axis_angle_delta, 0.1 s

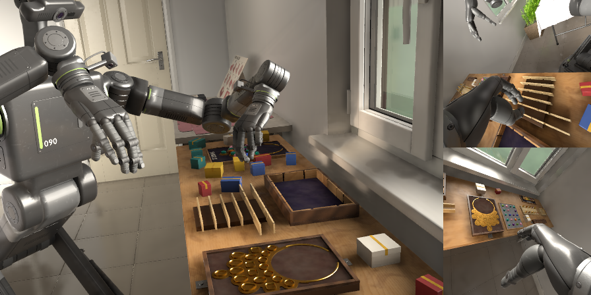R 486 -131 257, 0 0 -100, 100 0 0, 96, tips 15 -12 123, 21 106 124, 4 106 125, -13 107 122, -28 104 102. L 495 269 145, -1 -5 -100, 2 100 -5, 12, tips 15 -33 124, 23 -59 125, 6 -61 125, -10 -40 65, -22 -39 59. Base. Camera 1087 -566 466, -60 75 -28, 79 61 -8

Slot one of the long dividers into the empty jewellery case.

right position: 0.0 0.0 0.0; rotation: 0.52 0.83 0.20 0.1
left position: 1.5 -0.6 -1.2; rotation: -0.01 -0.02 -1.00 15.2; gripper: 1.3; thumb: 0.0 0.0 0.0; index: 0.0 -0.2 0.1; middle: 0.0 0.1 0.0; ring: -0.1 0.0 0.0; little: 0.0 0.0 0.1
base: 0.0 0.0 0.0
